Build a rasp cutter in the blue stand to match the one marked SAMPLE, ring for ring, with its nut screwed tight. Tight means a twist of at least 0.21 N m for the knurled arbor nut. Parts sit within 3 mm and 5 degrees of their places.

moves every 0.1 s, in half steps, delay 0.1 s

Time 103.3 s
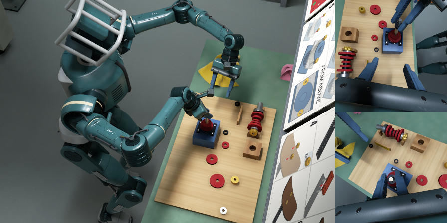C553 R522876524550584522539500408021e459818446 L533873549475584452411500546062e498837631

R498544500
R500528500
R500514500
hold
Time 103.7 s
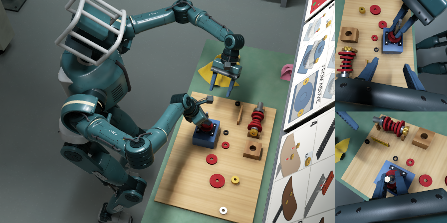C553 R522885524550584522539500408021e461821446 L533873549475584452411500546062e498837631

hold
hold
R500500500500500500515
R500500500500500500511
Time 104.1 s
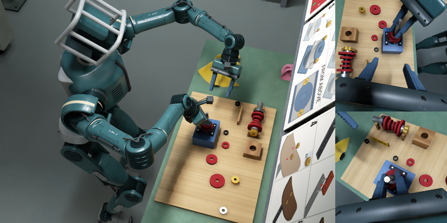C553 R522885524550584522539500408021e461821446 L533873549475584452411500546062e498837631

hold
hold
R490496495500498500500 L504508502500496500497
R471488488500496500500 L514520507500490500500
